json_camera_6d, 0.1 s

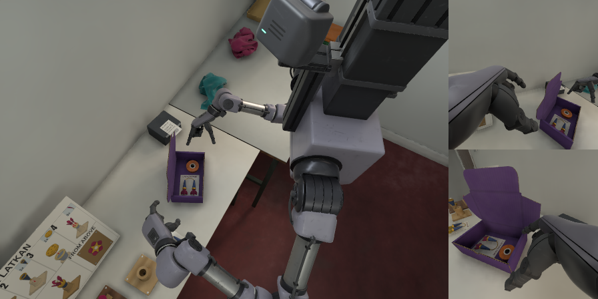R -106 -34 1312, -2 92 39, -100 2 -9, 71, tips 15 -12 123, 26 104 125, 5 44 74, -11 40 66, -27 37 60. L -191 210 963, 10 -18 98, 80 60 2, 51, tips 15 -1 125, 25 -91 126, 5 -43 74, -11 -40 66, -27 -37 59. Base. Camera 1243, 7 -49 -87
{"right": {"position": [-0.106, -0.034, 1.312], "rotation": [0.089, 0.388, -0.917, -0.996, 0.017, -0.089], "gripper": 0.071, "thumb": [0.015, -0.012, 0.123], "index": [0.026, 0.104, 0.125], "middle": [0.005, 0.044, 0.074], "ring": [-0.011, 0.040, 0.066], "little": [-0.027, 0.037, 0.060]}, "left": {"position": [-0.191, 0.210, 0.963], "rotation": [0.588, -0.783, -0.202, 0.802, 0.596, 0.025], "gripper": 0.051, "thumb": [0.015, -0.001, 0.125], "index": [0.025, -0.091, 0.126], "middle": [0.005, -0.043, 0.074], "ring": [-0.011, -0.040, 0.066], "little": [-0.027, -0.037, 0.059]}, "base": [0.000, 0.000, 0.000]}

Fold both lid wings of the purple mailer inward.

{"right": {"position": [-0.105, -0.032, 1.311], "rotation": [0.089, 0.386, -0.918, -0.996, 0.017, -0.089], "gripper": 0.071, "thumb": [0.016, -0.012, 0.123], "index": [0.026, 0.104, 0.125], "middle": [0.005, 0.044, 0.074], "ring": [-0.011, 0.040, 0.067], "little": [-0.027, 0.037, 0.060]}, "left": {"position": [-0.190, 0.211, 0.962], "rotation": [0.588, -0.784, -0.201, 0.803, 0.596, 0.023], "gripper": 0.051, "thumb": [0.015, -0.001, 0.124], "index": [0.024, -0.092, 0.126], "middle": [0.005, -0.043, 0.074], "ring": [-0.012, -0.040, 0.065], "little": [-0.027, -0.037, 0.059]}, "base": [0.005, -0.029, 0.006]}
